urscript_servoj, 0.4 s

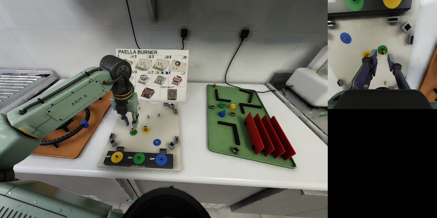R joints -88 101 70 121 -109 -101 147, 576 165 84, 0 0 -100, 6 100 0, 28. Torso joints 615. Base. Head 3 43. Camera 239 4 488, 73 4 -68, 5 -100 0
servoj([-1.5272, 1.7630, 1.2302, 2.1090, -1.9101, -1.7560, 2.5576])
rq_move(197)
set_torso([0.615])
set_base([0.000, 0.000, 0.0000])
set_head([0.0518, 0.7504])

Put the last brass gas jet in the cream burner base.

servoj([-1.5382, 1.7864, 1.2403, 2.1054, -1.9304, -1.7314, 2.3415])
set_base([0.000, 0.000, -0.0001])
set_head([0.0548, 0.7493])
